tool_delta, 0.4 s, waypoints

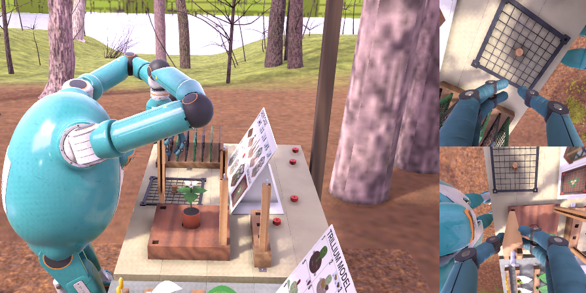R -181 665 1558, 0 100 -1, 100 0 -2, 18, tips 0 -18 145, 12 17 146, -12 17 147. L -168 830 1826, 0 100 -2, -91 -1 -42, 15, tips 0 17 146, 12 -15 147, -12 -15 147. Base. Camera 974, 1 40 92, 100 -2 0

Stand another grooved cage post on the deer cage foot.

R500499508499501498485t500524489i500483493m500481492 L500500500500500500501t500500500i500499500m500499500
